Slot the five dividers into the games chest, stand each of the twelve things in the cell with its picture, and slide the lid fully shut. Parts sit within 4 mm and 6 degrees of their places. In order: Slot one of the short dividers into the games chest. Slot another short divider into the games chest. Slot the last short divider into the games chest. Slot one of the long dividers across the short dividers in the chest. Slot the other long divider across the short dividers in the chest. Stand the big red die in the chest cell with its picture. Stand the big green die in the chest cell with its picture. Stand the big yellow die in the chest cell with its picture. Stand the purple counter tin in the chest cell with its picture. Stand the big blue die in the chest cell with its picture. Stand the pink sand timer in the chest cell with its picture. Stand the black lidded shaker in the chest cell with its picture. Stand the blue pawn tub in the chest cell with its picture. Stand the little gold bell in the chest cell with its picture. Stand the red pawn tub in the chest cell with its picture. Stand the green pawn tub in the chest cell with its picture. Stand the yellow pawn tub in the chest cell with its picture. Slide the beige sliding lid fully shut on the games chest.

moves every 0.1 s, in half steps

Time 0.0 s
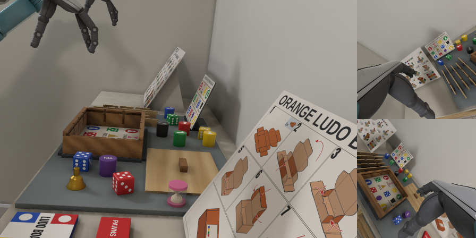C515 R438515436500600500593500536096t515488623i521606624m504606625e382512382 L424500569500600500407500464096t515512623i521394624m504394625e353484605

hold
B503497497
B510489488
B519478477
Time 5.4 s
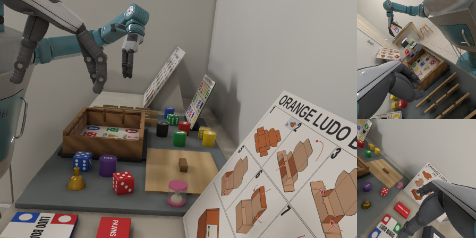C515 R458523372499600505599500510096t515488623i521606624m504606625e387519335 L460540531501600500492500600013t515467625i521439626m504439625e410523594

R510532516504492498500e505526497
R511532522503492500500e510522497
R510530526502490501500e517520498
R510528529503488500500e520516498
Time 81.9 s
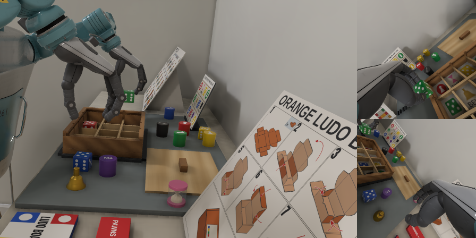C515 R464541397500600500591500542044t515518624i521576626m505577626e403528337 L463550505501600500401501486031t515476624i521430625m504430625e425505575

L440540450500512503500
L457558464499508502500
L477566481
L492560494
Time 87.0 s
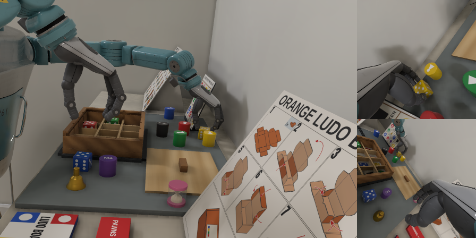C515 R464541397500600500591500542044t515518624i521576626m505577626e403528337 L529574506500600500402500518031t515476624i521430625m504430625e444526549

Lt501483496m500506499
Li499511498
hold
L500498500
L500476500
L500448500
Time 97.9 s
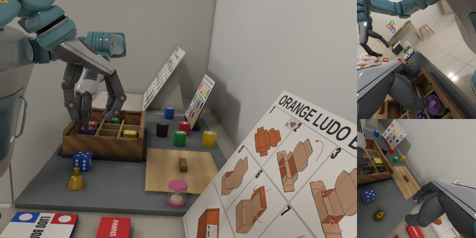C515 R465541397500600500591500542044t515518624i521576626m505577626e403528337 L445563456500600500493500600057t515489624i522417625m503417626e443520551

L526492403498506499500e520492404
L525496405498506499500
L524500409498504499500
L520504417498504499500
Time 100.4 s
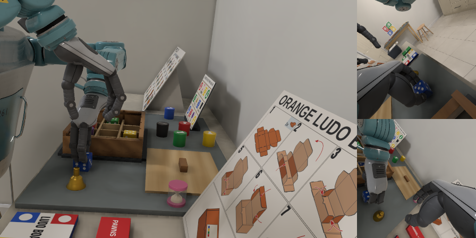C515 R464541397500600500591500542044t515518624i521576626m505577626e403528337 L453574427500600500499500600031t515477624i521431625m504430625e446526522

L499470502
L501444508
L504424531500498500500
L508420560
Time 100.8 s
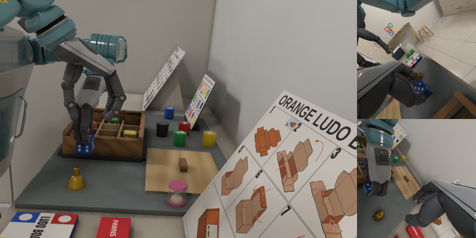C515 R464541397500600500591500542044t515518624i521576626m505577626e403528337 L453562431500600500498500600031t515477624i521431625m504431625e446522525

L512438588502496501500e495468580
L514464605502494501500e491482595
L514486611502494501500e486498601
L514500611500494500500e480510602
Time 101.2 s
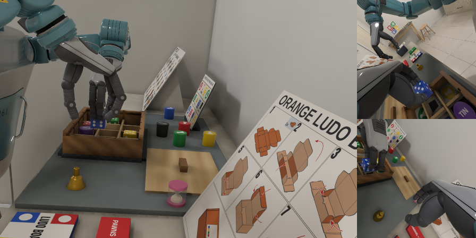C515 R464541397500600500591500542044t515518624i521576626m505577626e403528337 L456555452500600500494500600031t515477624i521431625m504431625e444518543

L515512604500494500500e475514595
L512524591502494501500
L507538559
L503552528
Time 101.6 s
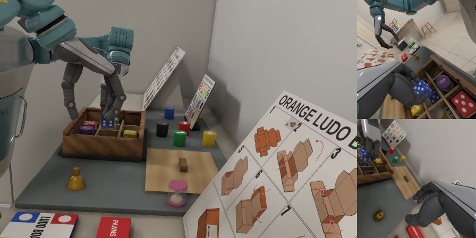C515 R464541397500600500591500542044t515518624i521576626m505577626e403528337 L458561468500600500491500600031t515477624i521431625m504431625e440522560

L502554507
L500548503
L500532500
L500520500
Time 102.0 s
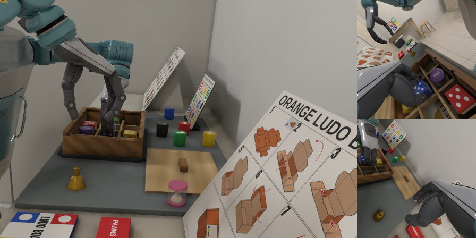C515 R464541397500600500591500542044t515518624i521576626m505577626e403528337 L458570469500600500491500600031t515477624i521431625m504431625e439527562

L500510500
L500504500
hold
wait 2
R522510502500492500500t500494500i500505500m500505500 L500500500500502500500t500492498i500506499m500503499
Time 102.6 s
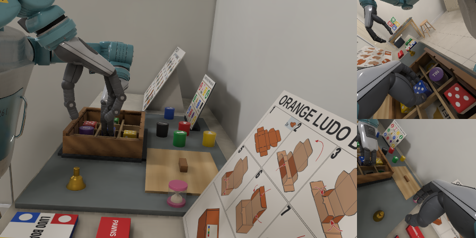C515 R464541397500600500591500542044t515518624i521576626m505577626e403528337 L458571469500600500491500600031t515477624i521431625m504431625e440528562

R546520503500482500500t500492500i500508500m500508500 L500502497500504500500t500501500i500501500m500501500
R572532503500474500500 Li500499500m500499500
R584538503500468500500e548512517 Lt500501500i500498500m500498500
R589542504501466498500e557518525 Lt500501500i500497500m500497500
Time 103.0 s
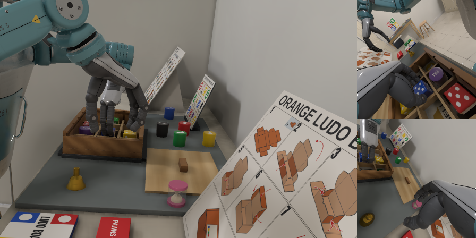C515 R478547397499600500582500557059t515510624i521584626m504584626e411530340 L458571469500600500493500600035t515479624i521430625m504429625e440528561

R589540504501466498500t500499500e559520529 L500496503t500502500i500497500m500497500
R586542504500468500500 L499478504t500503500i500497500m500497500
R583540505498470499500 L499460514500496500500i500497500m500496500
R577540505500470497500 L495454547500480500500e474468546
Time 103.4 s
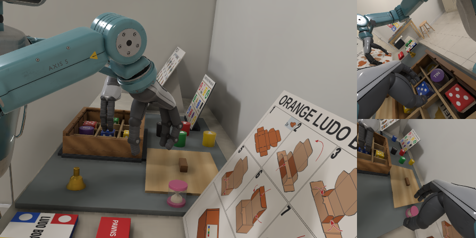C515 R496555398499600500566500575060t515509624i521584626m504585626e424534347 L458567470500600501492499600041t515481624i521426625m504426625e439526562

R573540504500472497500 L494458582499466502500i500498500e451466578
R553536504498480499500 L491462605499458502500
R532532502498488499500 L489466611500456500500
R514524498 L489468611500454500500
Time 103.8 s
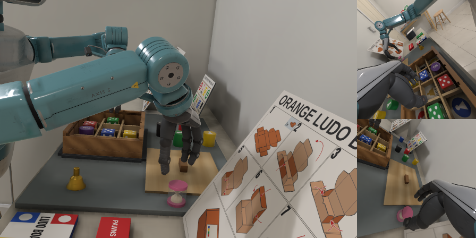C515 R507563399500600500554500584060t515509624i521584626m504585626e433537355 L456559490500600500465500594043t515482624i521424625m504424625e426521580

R506516499 L490470612502454501500
R500508500 L490470612502454501500
R500502500500500500500 L490470612502454501500e406496561
R500500500 L490470612500454500500e405498549
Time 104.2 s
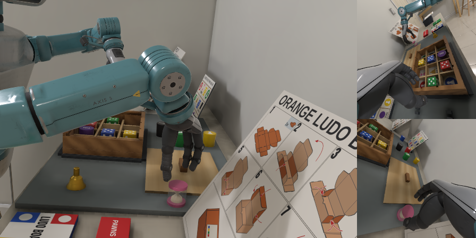C515 R508565399500600500554500584060t515509624i521584626m504585626e433538355 L454552513500600500436500577043t515482624i521424625m504424625e407520595

L490470612502454501500e409502540
L490470612502454501500e413508533
L491470611502454501500
L491470611500454500500
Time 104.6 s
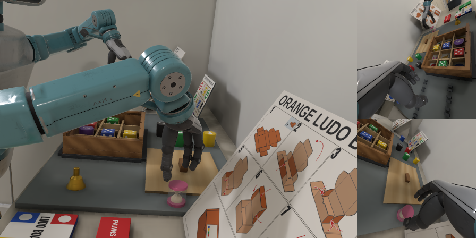C515 R508565399500600500554500584060t515509624i521584626m504585626e433538355 L452546536500600499414500551043t515482624i521424625m504424625e388522602

L491472605500456500500
L491478585502466501500
L496484560502476501500
L498490532
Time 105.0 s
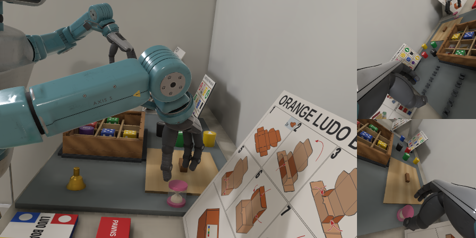C515 R508565399500600500554500584060t515509624i521584626m504585626e433538355 L450541555500600499404500528043t515482624i521424625m504424625e378524604

L500496510500496500500
hold
hold
hold
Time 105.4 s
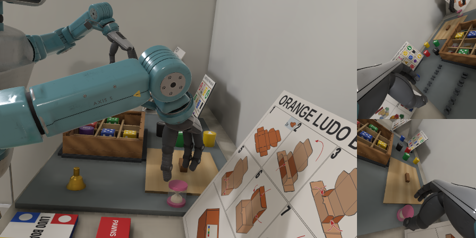C515 R508565399500600500554500584060t515509624i521584626m504585626e433538355 L450541556500600499403500526043t515482624i521424625m504424625e377524604

R500514497t500506500i500495500m500494500
R501530496t500512500i500489500m500488500
R501538496t500512500i500488500m500488500
R501532498t500511500i500488500m500489500
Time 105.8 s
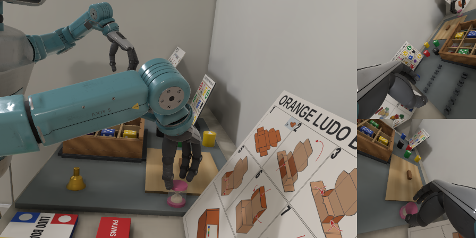C515 R508571398500600500554500584038t515520624i521573626m505573626e433540354 L450541556500600499403500526043t515482624i521424625m504424625e377524604

R500520500t500503500i500494500
Rt500502500i500496500
Rt500504499i500496499m500498499
Rt501512497i500492498m500497498
Rt501518496i500489497m500495498
Rm500495498
Rt501518496i499488497m500493498
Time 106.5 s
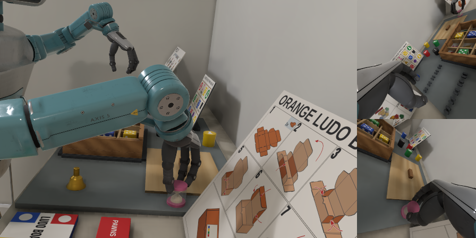C515 R508573398500600500554500584031t515523624i522569625m504569625e432541354 L450541556500600499403500526043t515482624i521424625m504424625e377524604

R500496500t501512498i499492498m500495499
R500474500
R500444500
R500412503
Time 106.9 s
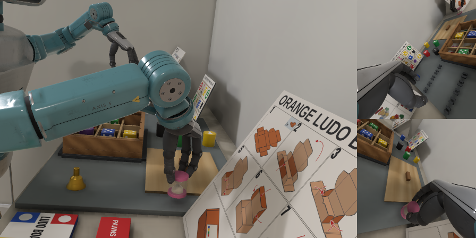C515 R508565398500600500554500584031t515523624i521569625m504569625e433539355 L450541556500600499403500526043t515482624i521424625m504424625e377524604

R498398506e518452512
R486410530500494500500
R474434559500486500500t501511498m500496499
R464464587500480500500
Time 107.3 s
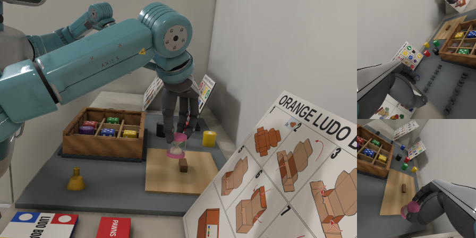C515 R504548407500600500548500588031t515522624i521569625m504569625e437532358 L450541556500600499403500526043t515482624i521424625m504424625e377525604

R459486600500478500500i499493499
R455500605500478500500
R454502606500478500500
R454502606500476500500e527500534
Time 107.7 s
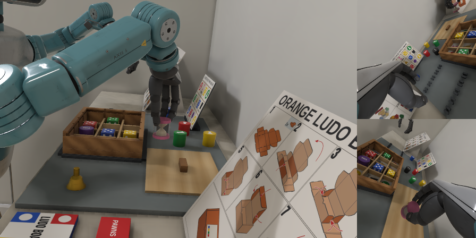C515 R495548429500600500533500594031t515522624i521569626m504569625e441532363 L450541556500600499403500526043t515482624i521424625m504424625e377525604

R455500608500476500500t501510498i500493498e529496541
R457500606502476501500t501509498e531498548
R454500606502478501500i500494498m500497499e532498553
R454500606502478501500
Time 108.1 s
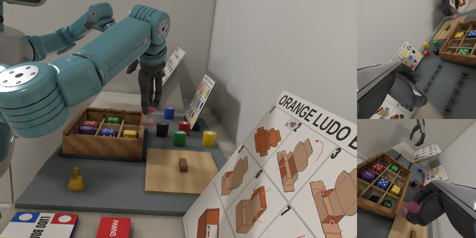C515 R485548451500600500517500599032t515522624i521569625m504569625e448532373 L450541556500600499403500526043t515482624i521424625m504424625e377525604

R457500606500476500500t501511498i500494499
R457500606500476500500t501513498i500492499m501496499
R455500605500478500500t501513497i500492498
R456506603501478498500t501513497i499491498m500495499
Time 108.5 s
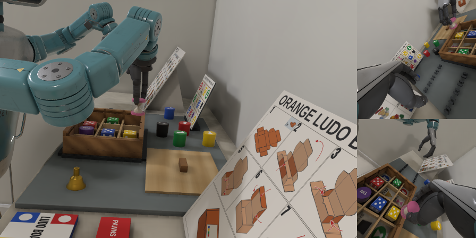C515 R476548473500600499500501600031t515523624i522569626m504569626e454531388 L450541556500600499403500526043t515482624i521424625m504424625e377525604

R460516596501480498500t501512498e515498571
R472540564502486501500t501511498i499492498
R487562533502492501500
R498572509t500511498i500493499m501496499
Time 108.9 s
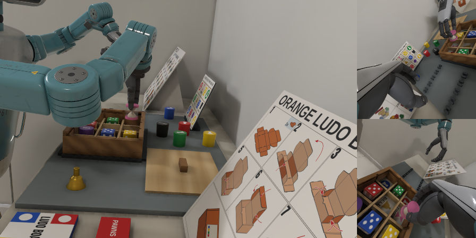C515 R471557485500600500491500600031t515522624i521568625m504569626e456534398 L450541556500600499403500526043t515482624i521424625m504424625e377525604

R499566502t500510498
R500554500
R500544500t500509498i499494498
R501532498t500508499m500497499
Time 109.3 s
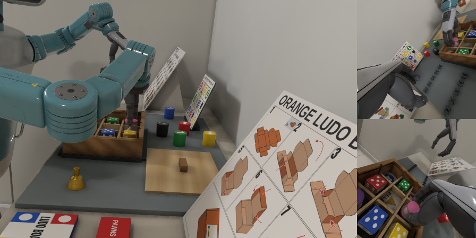C515 R471568485500600500491500600032t515522624i521568626m504569626e455541397 L450541556500600499403500526043t515482624i521424625m504424625e377525604

R501522498t500507499i499495499
R500510500t501509498
Rt501511498i500494499
hold
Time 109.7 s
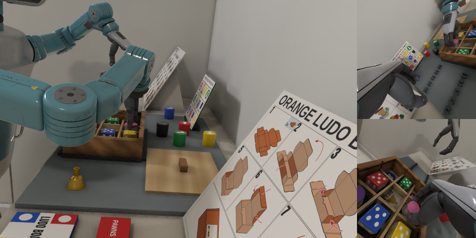C515 R471570485500600500491500600032t515522624i521569626m504569626e455543397 L450541556500600499403500526043t515482624i521424625m504424625e377525604

Rm500496499
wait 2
R502500501t500505499i500497499m500498499
Rt500501500i500500501m501500500
R502502501t500499500i500501500m500501500
Rt500498500i500502500m500502500
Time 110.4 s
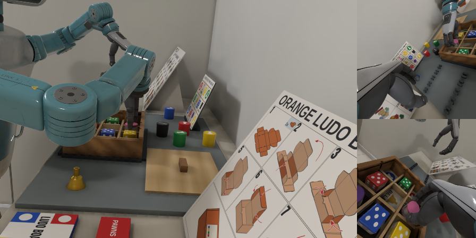C515 R472570485500600500491500600034t515521624i521570626m504570626e455543397 L450541556500600499403500526043t515482624i521424625m504424625e377525604

Rt500498500i500502499m500502500
R500496500t500497500i500503500m500503500
R500476500t500492500i500509500m500509500
R503452502500502500500t500488500i500514500m500513500
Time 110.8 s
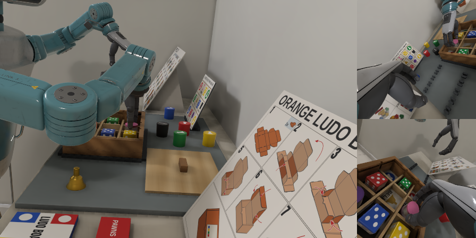C515 R472569485500600500491500600042t515517624i521574626m504574626e455542397 L450541556500600499403500526043t515482624i521424625m504424625e377525604

R519432515500510500500t500491500m500511499e508452522
R539426531500520500500i500506499e510442539
R563444550500532500500
R580476561498540499500
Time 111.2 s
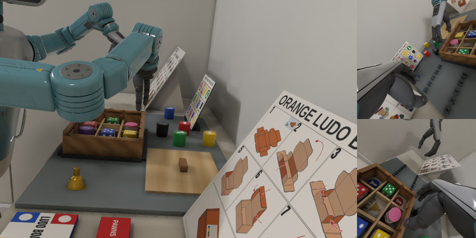C515 R479555491500600500505500600061t515509624i521585625m504585625e457532405 L450541556500600499403500526043t515482624i521424625m504424625e377525604

R581508562498540499500
R572532554501536498500
R547548535501524498500
R523552516501512498500
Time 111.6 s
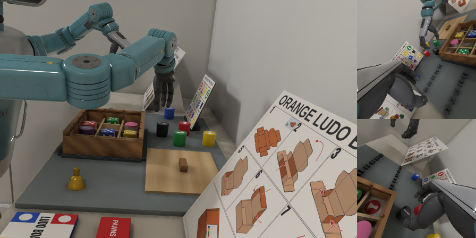C515 R493560502499600500528501596061t515508624i521585625m504585625e457531418 L450541556500600499403500526043t515482624i521424625m504424625e377525604

R509540505
R502524501
hold
hold
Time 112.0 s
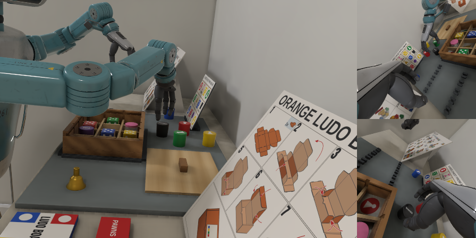C515 R494565503500600500530500595061t515508624i521585625m504585625e457534418 L450541556500600499403500526043t515482624i521424625m504424625e377525604

hold
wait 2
R503516500t500507500i500494500m500495500
R503532500t500513500i500488500m500489500
R503540500t500513500i500487500m500488500
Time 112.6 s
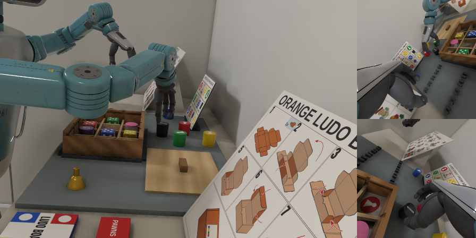C515 R495569503500600500530500595051t515514625i521579625m504580625e457536417 L450541556500600499403500526043t515482624i521424625m504424625e377525604

R500534500t500511500i500489500m500488500e499512494
R500520500t501502500i500499500m500499500
Rt501507498i500496499m500499499
Rt501514496i499492498m500497498
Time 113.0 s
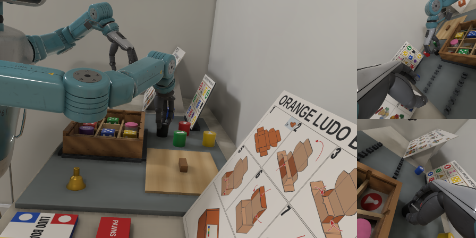C515 R495573503500600500530500595036t515521624i521572625m504573625e457538417 L450541556500600499403500526043t515482624i521424625m504424625e377525604

Rt501517496i499489498m500495499
Ri499488498m500494499
Rt501515497
hold
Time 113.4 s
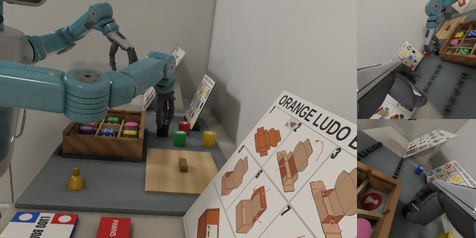C515 R495573503500600500530500595033t515523624i521570625m504572625e457538417 L450541556500600499403500526043t515482624i521424625m504424625e377525604

R500496500t501516496
R498474499
R497448498500502500500
R487424484500512500500
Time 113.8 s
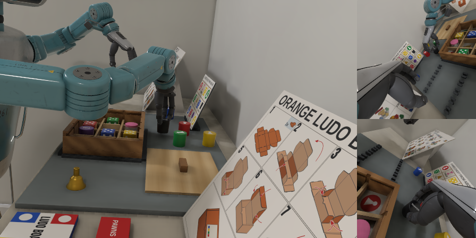C515 R494568502500600500530500595033t515523624i521570625m504572625e457535417 L451541556500600499403500526043t515482624i521424625m504424625e377525604

R473418466500524500500
R458434441500540500500
R446462424500554500500
R439484413500562500500e491476409
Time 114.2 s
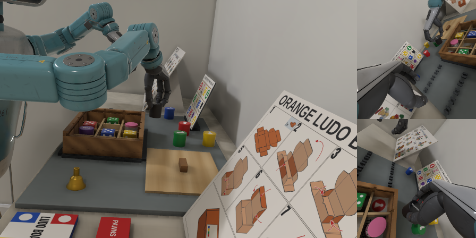C515 R486555491501600500555499584033t515523624i521570625m504572625e457528403 L450541556500600499403500526043t515482624i521424625m504424625e377525604

R436496411500564500500e487476420
R434500409499564502500
R434502409499564502500
R436504411499562502500
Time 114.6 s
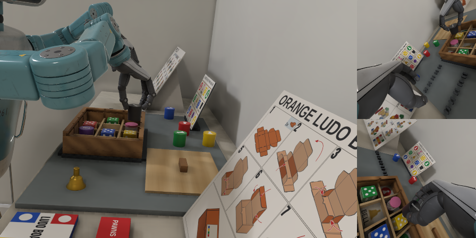C515 R473554473501600501586499551033t515523624i521570625m504572625e454524388 L450541556500600499403500526043t515482624i521424625m504424625e377525604

R438506415499562502500e487480464
R444518422499556502500e486472469
R453534434499546502500e484464475
R471548459498528503500e490476484
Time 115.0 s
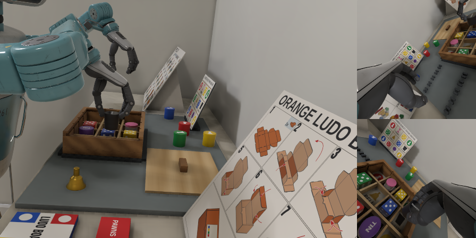C515 R461558457502600501599498514033t515523624i521570625m504572625e451519381 L450541556500600499403500526043t515482624i521424625m504424625e377525604

R490554484498512503500e498500496
R498552499
R500544500
R500532500
